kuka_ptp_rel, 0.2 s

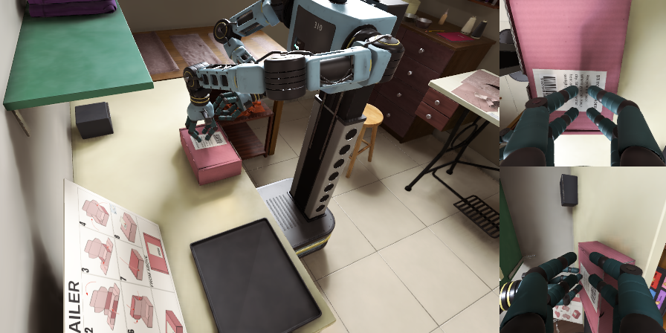R joints 50 44 -118 132 -39 -98 -72, 378 -123 909, 94 1 -33, -33 0 -94, 16, tips 19 -16 131, 19 17 131, -19 16 131, -19 -16 131. L joints 90 4 -111 75 96 -69 -111, 476 -28 896, 0 0 -100, 100 -2 0, 12, tips 19 14 131, 19 -14 131, -19 -14 131, -19 13 131. Torso joints 741. Base. Camera 690 719 1517, -35 -62 -71, -90 42 7

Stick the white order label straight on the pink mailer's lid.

R: PTP_REL {A1 2.55, A2 9.16, A3 -2.21, A4 1.51, A5 -2.26, A6 6.84, A7 3.13}
R: GRIP(15.5)
L: PTP_REL {A1 0.35, A2 0.15, A3 -1.27, A4 3.26, A5 -0.62, A6 1.43, A7 3.08}
L: GRIP(14.1)
